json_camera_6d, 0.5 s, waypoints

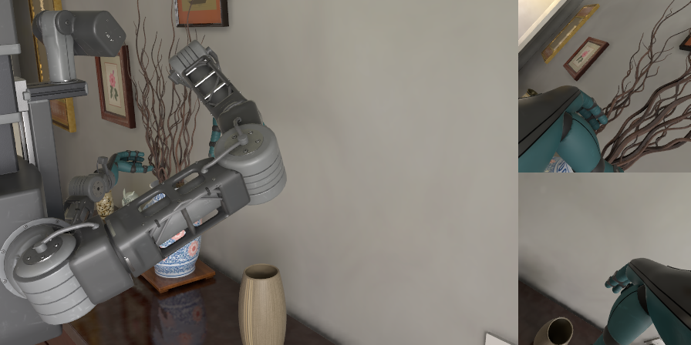R -53 -55 1336, 3 96 29, 80 -19 56, 96, tips 15 -12 123, 21 106 124, 4 106 125, -13 107 122. L -335 -30 1774, 86 -7 51, 49 45 -75, 64, tips 15 -7 125, 21 -87 126, 4 -86 125, -12 -87 122. Base. Camera 1775, -3 -95 -30
{"right": {"position": [-0.053, -0.055, 1.336], "rotation": [-0.593, -0.223, 0.774, 0.805, -0.195, 0.561], "gripper": 0.096, "thumb": [0.015, -0.012, 0.123], "index": [0.021, 0.106, 0.124], "middle": [0.004, 0.106, 0.125], "ring": [-0.013, 0.107, 0.122]}, "left": {"position": [-0.335, -0.030, 1.774], "rotation": [0.177, -0.892, -0.415, 0.487, 0.446, -0.751], "gripper": 0.064, "thumb": [0.015, -0.007, 0.125], "index": [0.021, -0.087, 0.126], "middle": [0.004, -0.086, 0.125], "ring": [-0.012, -0.087, 0.122]}, "base": [0.000, 0.000, 0.000]}

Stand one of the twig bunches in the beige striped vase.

{"right": {"position": [-0.053, -0.054, 1.336], "rotation": [-0.593, -0.224, 0.773, 0.805, -0.195, 0.561], "gripper": 0.096, "thumb": [0.015, -0.012, 0.123], "index": [0.021, 0.106, 0.124], "middle": [0.004, 0.106, 0.125], "ring": [-0.013, 0.107, 0.122]}, "left": {"position": [-0.266, -0.036, 1.814], "rotation": [0.137, -0.902, -0.408, 0.516, 0.417, -0.748], "gripper": 0.064, "thumb": [0.015, -0.007, 0.125], "index": [0.021, -0.087, 0.126], "middle": [0.004, -0.086, 0.125], "ring": [-0.012, -0.087, 0.122]}, "base": [0.000, 0.000, 0.000]}
